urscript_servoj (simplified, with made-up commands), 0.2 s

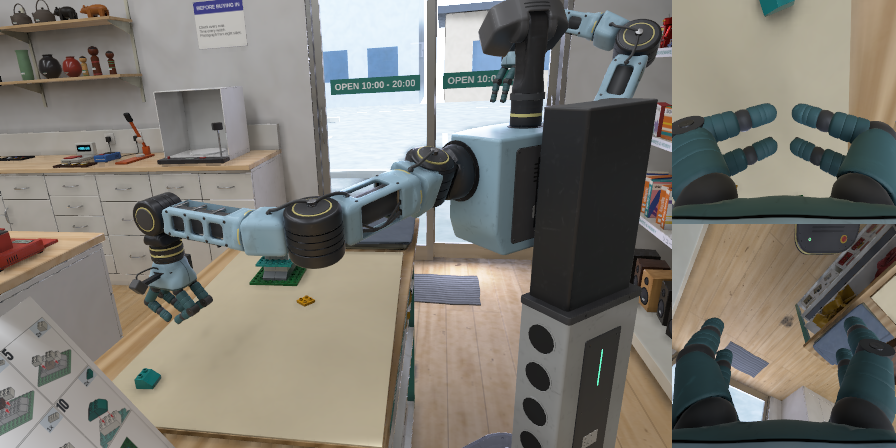R joints 2 140 27 92 -36 107 113, 359 -309 427, 0 0 -100, 0 100 0, 112, tips 19 -66 131, 19 66 131, -19 66 131, -19 -66 131. L joints 114 110 -107 73 -99 94 1, 240 701 77, 1 -2 -100, 79 61 -1, 11, tips 19 14 109, 19 -14 109, -19 -14 109, -19 13 109. Torso joints 653. Base. Camera -613 776 518, 85 -42 -31, -46 -88 -6
right: servoj([0.0295, 2.4355, 0.4646, 1.6128, -0.6301, 1.8594, 1.9647])
right: rq_move(0)
right: set_thumb([0.019, -0.066, 0.131])
right: set_index([0.019, 0.066, 0.131])
right: set_middle([-0.019, 0.066, 0.131])
right: set_ring([-0.019, -0.066, 0.131])
left: servoj([1.9958, 1.9285, -1.8656, 1.2826, -1.7243, 1.6340, 0.0238])
left: rq_move(229)
left: set_thumb([0.019, 0.014, 0.109])
left: set_index([0.019, -0.014, 0.109])
left: set_middle([-0.019, -0.014, 0.109])
left: set_ring([-0.019, 0.013, 0.109])
set_torso([0.653])
set_base([0.000, 0.000, 0.0000])

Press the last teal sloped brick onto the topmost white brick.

left: servoj([2.0215, 1.8836, -1.9139, 1.0106, -1.7278, 1.5670, 0.0240])
left: set_ring([-0.019, 0.014, 0.108])
set_base([0.000, 0.000, -0.0001])
